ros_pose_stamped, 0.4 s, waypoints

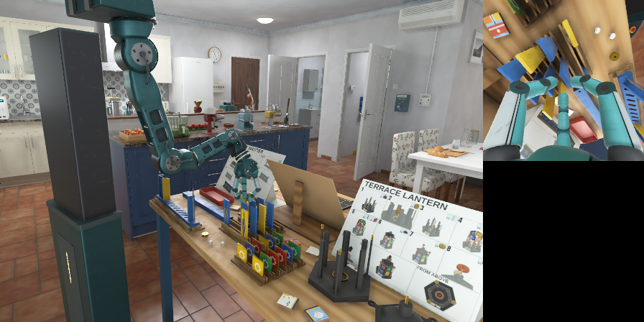R 430 -148 158, -1 0 -100, -27 96 0, 26, tips 0 -21 152, 19 11 153, -18 11 152. Base. Camera -419 -825 589, 75 62 -25, 64 -77 2
pose: {position: {x: 0.4295, y: -0.1478, z: 0.1583}, orientation: {x: 0.135, y: -0.991, z: -0.002, w: 0.003}}
gripper: {position: 0.0261}
thumb: {thumb_x: 0.0000, thumb_y: -0.0213, thumb_z: 0.1522}
index: {index_x: 0.0189, index_y: 0.0109, index_z: 0.1525}
middle: {middle_x: -0.0182, middle_y: 0.0105, middle_z: 0.1525}
base: {forward: 0.0000, left: 0.0000, turn_left: 0.000}

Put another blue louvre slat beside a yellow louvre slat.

pose: {position: {x: 0.4290, y: -0.1484, z: 0.1386}, orientation: {x: 0.131, y: -0.991, z: -0.002, w: 0.002}}
gripper: {position: 0.0265}
thumb: {thumb_x: 0.0000, thumb_y: -0.0211, thumb_z: 0.1530}
index: {index_x: 0.0193, index_y: 0.0108, index_z: 0.1525}
middle: {middle_x: -0.0178, middle_y: 0.0108, middle_z: 0.1526}
base: {forward: 0.0001, left: 0.0000, turn_left: 0.000}
